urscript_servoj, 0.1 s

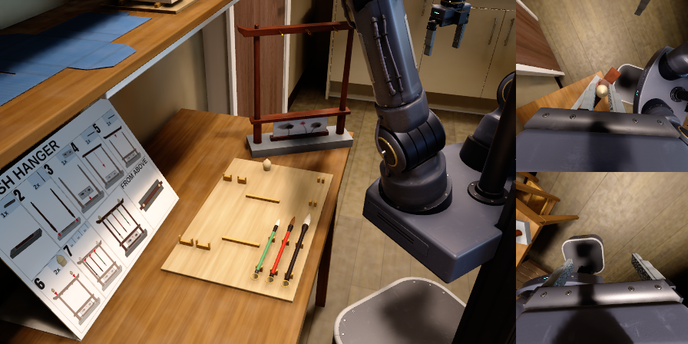R joints -1 2 7 106 -21 76 13, 369 -249 1039, 0 0 -100, 0 -100 0, 110. L joints -6 11 25 82 -6 83 133, 411 74 1174, 9 -36 -93, -97 -23 0, 22. Torso joints 471. Base. Camera -481 884 1498, 71 -42 -57, -51 -86 -1
servoj([-0.0097, 0.0385, 0.1167, 1.8415, -0.3622, 1.3249, 0.2267]) # right
rq_move(0) # right
servoj([-0.1070, 0.1889, 0.4386, 1.4296, -0.1074, 1.4551, 2.3284]) # left
rq_move(203) # left
set_torso([0.471])
set_base([0.000, 0.000, 0.0000])

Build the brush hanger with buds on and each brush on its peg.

servoj([-0.1037, 0.1879, 0.4365, 1.4412, -0.1066, 1.4438, 2.3245]) # left
rq_move(254) # left
